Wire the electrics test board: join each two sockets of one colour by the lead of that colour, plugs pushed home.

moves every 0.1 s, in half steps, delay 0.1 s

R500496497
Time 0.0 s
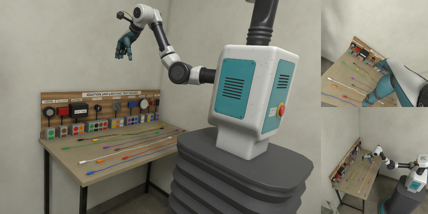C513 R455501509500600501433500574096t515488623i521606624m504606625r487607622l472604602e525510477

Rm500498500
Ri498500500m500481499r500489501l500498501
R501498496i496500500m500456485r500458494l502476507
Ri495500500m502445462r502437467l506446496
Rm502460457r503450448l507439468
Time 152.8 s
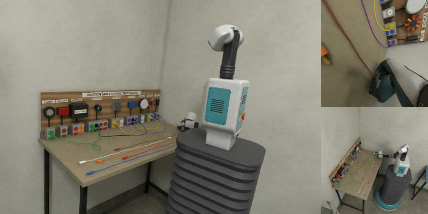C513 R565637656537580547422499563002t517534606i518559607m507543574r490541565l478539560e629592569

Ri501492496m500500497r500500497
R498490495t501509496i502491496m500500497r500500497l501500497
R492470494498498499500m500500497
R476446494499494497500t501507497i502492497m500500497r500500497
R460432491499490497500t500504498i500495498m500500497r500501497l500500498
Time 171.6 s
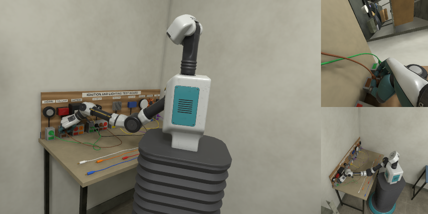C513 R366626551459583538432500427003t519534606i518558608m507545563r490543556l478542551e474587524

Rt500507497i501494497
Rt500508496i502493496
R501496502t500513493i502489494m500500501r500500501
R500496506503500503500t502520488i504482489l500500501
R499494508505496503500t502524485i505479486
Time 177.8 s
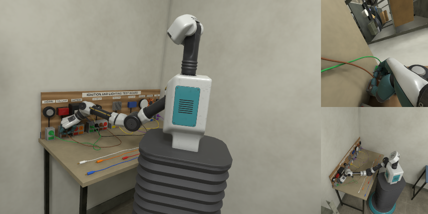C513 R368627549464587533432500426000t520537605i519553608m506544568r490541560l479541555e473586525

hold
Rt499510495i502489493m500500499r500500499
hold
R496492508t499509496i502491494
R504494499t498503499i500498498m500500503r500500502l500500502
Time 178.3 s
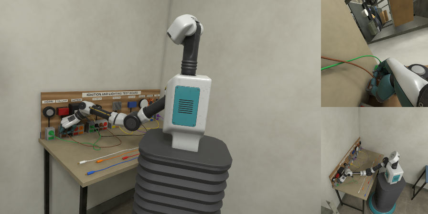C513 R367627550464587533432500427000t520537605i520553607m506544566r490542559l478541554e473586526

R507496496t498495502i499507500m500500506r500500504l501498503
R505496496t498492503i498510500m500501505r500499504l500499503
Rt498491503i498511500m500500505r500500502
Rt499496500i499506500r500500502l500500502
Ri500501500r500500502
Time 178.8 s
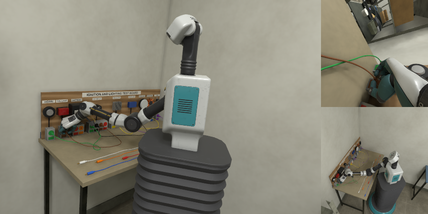C513 R368627550463587534432500427010t518529608i518565607m506544573r490541563l478539557e474587525

Rl501500502
R503496497r500500502
Rr500499501
Rt500505500i500496501
R503496495
R504498492i500495500
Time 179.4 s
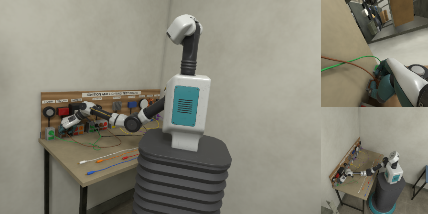C513 R368627549463587534432500427007t517531607i518563608m506543574r490540566l479539559e475587525

Rt500502500i501494500
Ri501494500
R503496497t500502500i501495500
Rt500498499i500494499
R502496499t500502498i500497498m500500499
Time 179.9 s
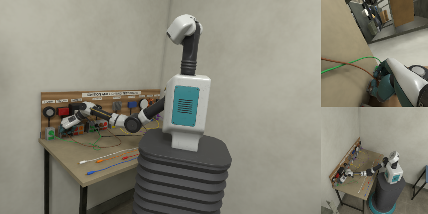C513 R368628549463587534432500427000t517535607i519555608m506543574r490540566l479539559e475588524

R501494502t501509495i502491494m500500497r500500497l500500498
R500494503t501510495m500500497l501500497
R498494504t501507497i501494496m500500497r500500497
R495494507i500494497m500500497r500500497l501501498
R494492508t500508497i500492496m500500497r500500497l500500498
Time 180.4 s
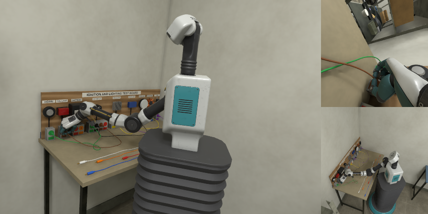C513 R368628549464587534432500427000t518537605i520552607m506543570r490540563l479539557e474587525

R492492509t501510496i501490495m500500497r500500497l500500498
R489492512t501511495i501489494m500500497r500500497l500500498
R489492515t501513493i501488492m500500497r500501497l500501498
R489490517t501515492i503486491m500500497l500501498
R487488519i503485490r500501498l500501498
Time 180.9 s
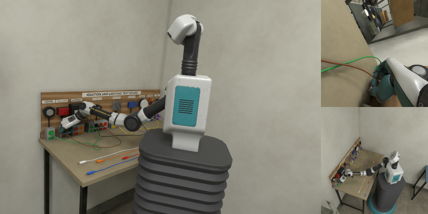C513 R368628549464587533432500426000t519537604i519552607m506544566r490540558l478540553e473586525

Ri503486491m500501498r500501499
R492492512r500501499l500501499
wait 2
Rr499501499
hold
R489492515
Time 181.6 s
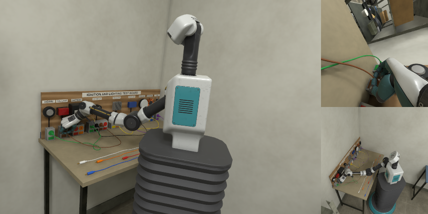C513 R368627550464587533432500427000t519537604i520551606m506545563r490542556l478542551e473585526

R486490517
hold
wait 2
R484488516
R483488517
R480488520
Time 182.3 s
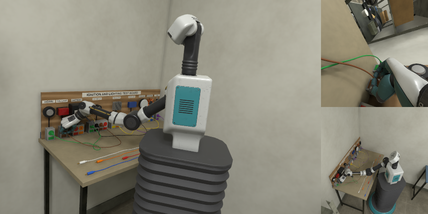C513 R367628550464587533432500426000t519537604i520551606m506545563r490542556l478542551e472585526

hold
hold
R480486520
hold
R477486522
R477484525
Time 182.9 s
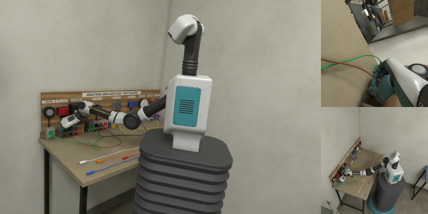C513 R367628550464587533432500426000t520537603i520551606m506545563r490542556l478542551e472584526

hold
R480486522
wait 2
R495492507t498513495i502488492r500501501
R508494494t497506499i501497497m500499504r500499504l500500502
R511498491t496496503i499508500m500498508r500498508l501497505
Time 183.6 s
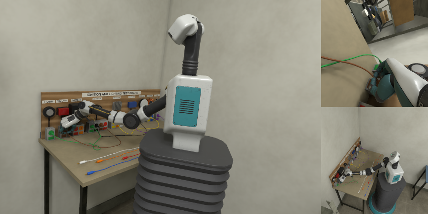C513 R367627550463586534432500427000t521537604i520552607m506545563r490542557l478542551e473586525

Rt497492504i499512500m500500507r500499506l501497506
Rt498491504i498512501m500500506r500500503l501498506
Rt499494501i498506501m500501504r500500502
Rt500499499i499501500r500500502
hold
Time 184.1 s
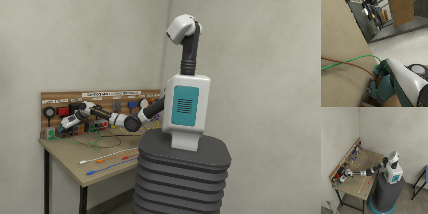C513 R368627550463587534432500427011t517529607i517565608m506544573r490541564l479539559e474587525

Rr500500502
hold
hold
R503494497
hold
hold
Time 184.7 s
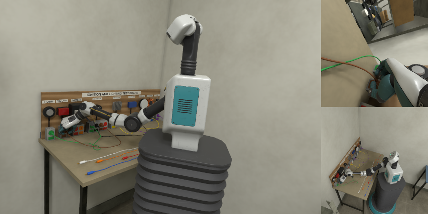C513 R368627550463587534432500427010t518529606i518565608m506544574r490541566l479539559e474587525

hold
R512484495
R522472492500502500500
R537460498500504500500
R547456503500506500500
R550460513501508502500
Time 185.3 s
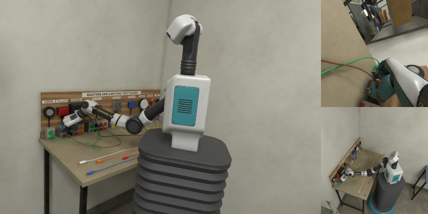C513 R373622549464587535431500428010t518529606i518565608m506544574r490541566l479539559e480592525

R544470515503508500500
R530482511502506499500
hold
hold
hold
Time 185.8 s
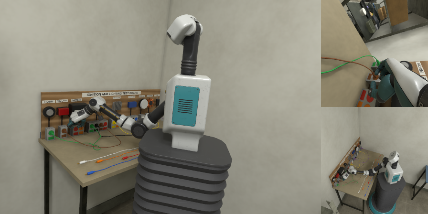C513 R381617552466586537427500431010t518529606i518565608m506544574r490541566l479539559e484595526

hold
hold
B497497498
B490492493
B483486488
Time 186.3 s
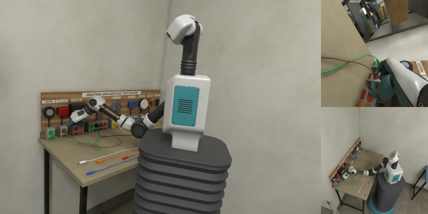C513 R382618554466586537427501432010t518529606i518565608m506544574r490541566l479539559e486595528

B476481484
B470477481
B466473478
B463471475
B461470473
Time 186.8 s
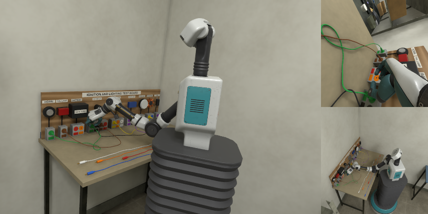C513 R408617575469586540422500437010t518529606i518565608m506544574r490541566l479539559e509596541

B460469473
B461470474
B463471476
B467474478
B472478481
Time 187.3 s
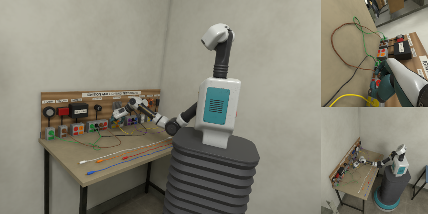C513 R441617597472586542417500445010t518529606i518565608m506544574r490541566l479539559e538595554

B478483485
B485488489
B492493494
hold
hold
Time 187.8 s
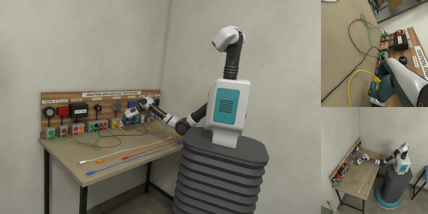C513 R454617605474586543415500448010t518529606i518565608m506544574r490541566l479539559e549595558

hold
hold
hold
hold
hold
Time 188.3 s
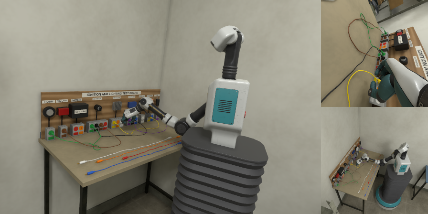C513 R453617605474586543415500448010t518529606i518565608m506544574r490541566l479539559e549595558

hold
hold
hold
R526498500502510501500
R553500504502520501500
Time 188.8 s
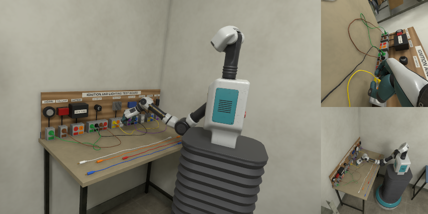C513 R454617605475586544414500450010t518529606i518565608m506544574r490541566l479539559e550596558

R579502506503530500500
R588500508503534500500
R595504508504536501500
R595506508504538501500
R595506508504538501500
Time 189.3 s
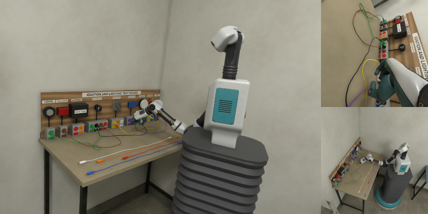C513 R477619608488585552403500477010t518529606i518565608m506544574r490541566l479539559e568606553

R594504510503538500500
R594504510503538500500
R594506510503538500500
R594506510504538498500
R597506510504538498500
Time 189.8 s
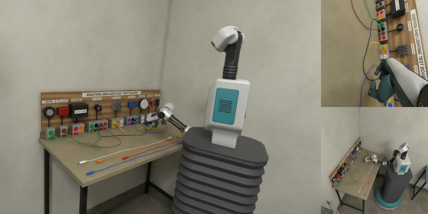C513 R502621611505584555400500510010t518529606i518565608m506544574r490541566l479539559e586611550

R595506511504538498500
R595508511504538498500
R594508510504538498500
R594510510504538498500
R593512512502536497500
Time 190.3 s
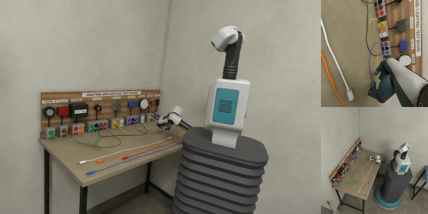C513 R527623614524582552409500542010t518529606i518565608m506544574r490541566l479539559e605610550

R593514512502536497500
R587516512502536497500
R578520510504532498500
R561524507502526497500
R542526502501518498500
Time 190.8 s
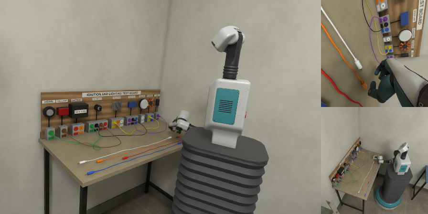C513 R548628616539580545425500566010t518529606i518565608m506544574r490541566l479539559e621605555

R520516500
hold
hold
hold
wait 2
R496500499
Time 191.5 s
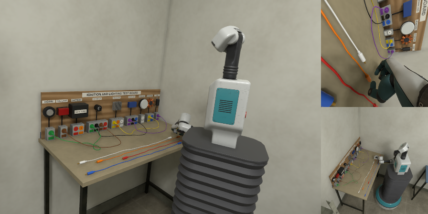C513 R551631617541580544427500568010t518529606i518565608m506544574r490541566l479539559e623604555

hold
hold
hold
R500514497
R500530497500498500500
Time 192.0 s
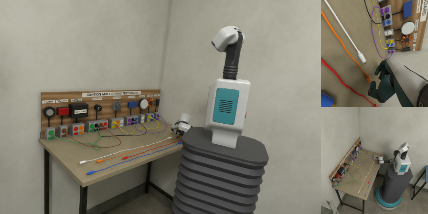C513 R551632617541580544427500568010t518529606i518565608m506544574r490541566l479539559e623605554

R500534497
R498524499t500504500i501495500
R498514499
R498506499t500504500i501495500
Ri500495500
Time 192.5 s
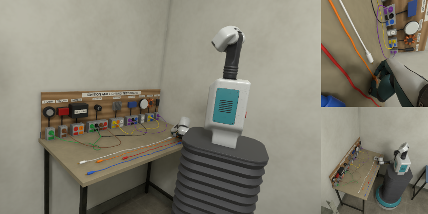C513 R551637617540580544426499568004t517533606i518561607m506544574r490541566l479539559e623605552

R501502498t500502500
Rt501500500i500500501
Rt501501499i501498499m500500499r500500499l500500499
Rt501505497i501494497m500500497r500500497l500500498
Rt501508496i501492496l501500497
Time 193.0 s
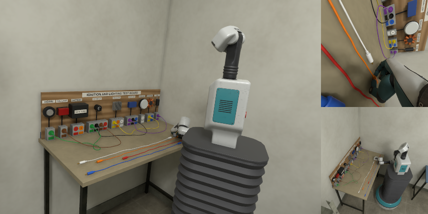C513 R551637617540580544426499568002t517534606i519558607m507544573r490541565l478539559e623605552

Rm500500497r500500497l501501497
R493496489t501509496i502491496m500500497r500500497
R477488474m500500497r500500497l501501498
R456474465498498499500i502490496m500500497r500500497l500500498
R440458466498494499500t501506497i501493497m500500497l500500498
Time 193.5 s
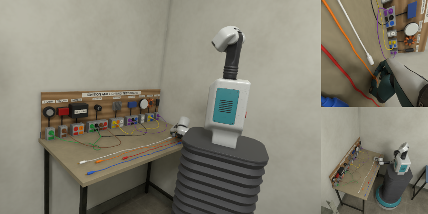C513 R547636613540580544426500567002t517534606i519558608m507544568r490541561l479540555e617609546

R435444485500490497500t501504498i500496498m500500497r500501497l500500498
R440440512500484497500m500500497l500501498
R453442537497484498500m500500497r500501498l500501498
R470452548497484498500m500501498r500501498
R484466540498488499500
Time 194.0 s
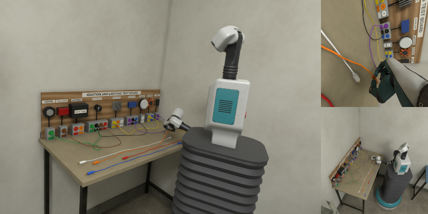C513 R534623617537580547419503558002t518534606i519558608m507544563r490542557l478541552e604610553

R492482519
hold
hold
hold
R501498498
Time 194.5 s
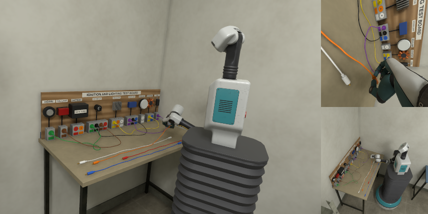C513 R533621620535580548417503556002t518534606i519558608m507545563r490542556l478541551e604609557

hold
B501499502
B508496512
B519490530
B530485546
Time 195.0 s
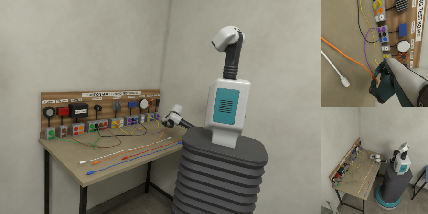C513 R526620620533580549415502553002t518534606i519558608m507545563r490542556l478541551e599609561

B536483555
B536484553
B529486543
B515492524
Rt500503499r500501499l500501500
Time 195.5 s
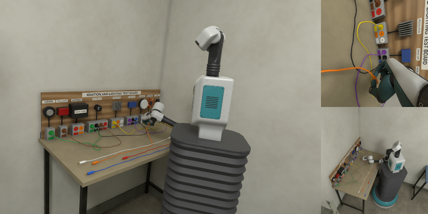C513 R490622622526580554408504538002t518534606i519558608m507545563r490542556l478541551e574609574

hold
hold
hold
hold
hold
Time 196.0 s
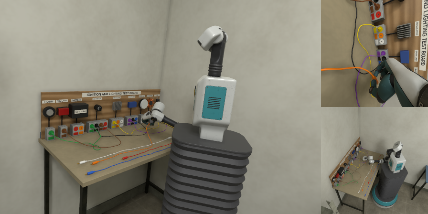C513 R493621621525580554408503538002t518534606i519558608m507545563r490543556l478542551e575609574

hold
hold
R499496496501498502500
R489496496501490504500
R476496497501482507500
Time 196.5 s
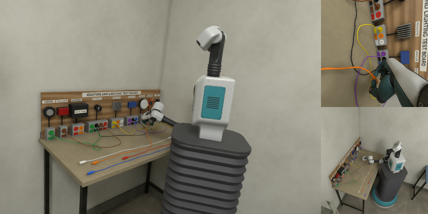C513 R492621621523580555407502536002t518534606i519558608m507545563r490543556l478542551e575609575

R464494494501472510500
R455496494502466512500
R454496495502464514500t500504499i501495497
R452496496502464514500t500505498i501494496
R452494496500464516500t500506497i501493496
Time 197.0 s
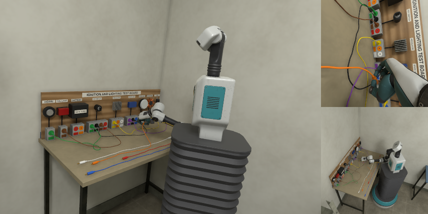C513 R481620621501581559401493512002t517534606i519558608m507545563r490543556l478542551e578607579

R452496496499464514500t501507497i501492496
R452496496496462514500t501508496i502491495
R451498497496462514500t501509495
R451498497496462514500i502491494
R449498499496464514500t501510496i501490494
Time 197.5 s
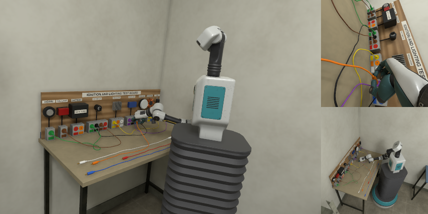C513 R468620620473580553404481480002t517534606i519557608m507545563r490543556l478542551e580601589

R450498500493464514500
R452500502492464512500
R454500502493466511500
R456500501493470511500
R459502501492474509500
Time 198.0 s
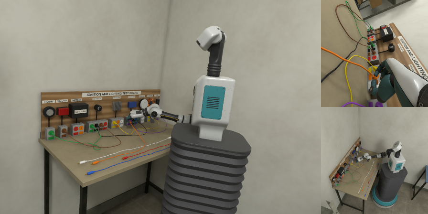C513 R453621620449579535418469452002t517534607i518557608m507545563r490543556l478542551e574595600

R462502501494476508500
R463504503494476508500
R463506503492476506500
R464508504494476505500
R467508504494478505500
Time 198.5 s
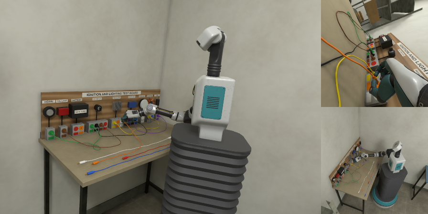C513 R443623621439577519432461438002t517534607i518557608m507545563r490543556l478542551e564592603

R471512506495484504500
R478512505497490503500t501509496i502491495
R488506502t500505498i501494497
Rt500504498i501495497
hold
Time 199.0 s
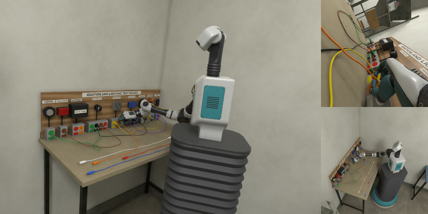C513 R438626623436576512438458434002t517534606i518557608m507545563r490543556l478542551e556591603

R503496497
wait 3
R503496497
R505494496
hold
hold
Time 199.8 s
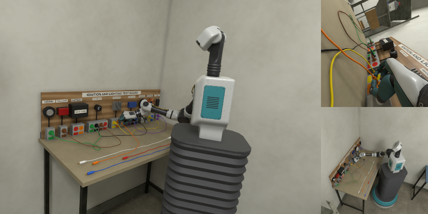C513 R438626622436576513438458434002t517534606i518557608m507545563r490543556l478542551e556591603

hold
R496500501
R493502504
R491500505
R494498505
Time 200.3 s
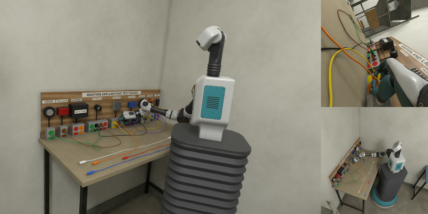C513 R437626623436576512438458434002t517534606i518557608m507545563r490543556l478542551e555591603

R494496505
R494494505
hold
R498496501t500505498i501494497
Rt500506498i501493496
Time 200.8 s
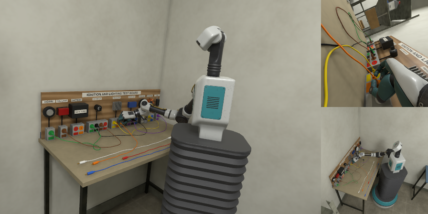C513 R436626625436576512438458434002t518534606i518557607m507545563r490543556l478542551e552590603

Rt500507497
Rt501508497i502491495
R500496500501500502500t501514493i503486491m500500501r500500501
R500496503504500505500t503522487i505480485
R498496507505498506500t503524485i505479484
R497494508506496508500r499500500
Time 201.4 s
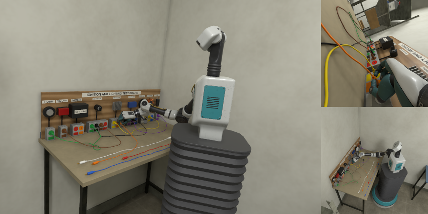C513 R436626625435575513439458433002t518534606i519557607m507545564r490543557l478542551e552590603

R494494508505494506500i505478484m500500499
Rr500500499
hold
hold
hold
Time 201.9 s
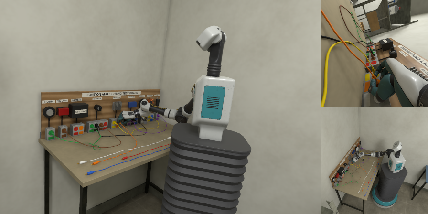C513 R435626626432572513442458430001t520535607i519557608m507545563r490543556l478542551e551589603

hold
hold
hold
hold
R501496507503496500500
R499494511505490503500
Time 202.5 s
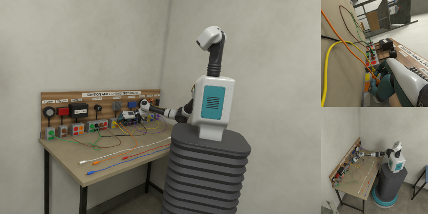C513 R435626626432572513442458430001t520535607i519557608m507545563r490543556l478542551e551589603

R496494514504488505500
R492494515504490505500
R489496515504492505500t498522485i505477482
R487496516505494503500
hold
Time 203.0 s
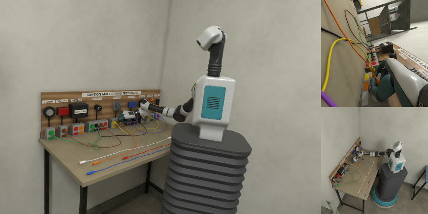C513 R434626627428569508451458424000t522536606i519558608m507545563r490543556l478542551e546586604

hold
hold
R500496500496514495500t499519488i505479485
R503496492492526491500t498509495i502489494
R505494490494522492500t500499500i501500500
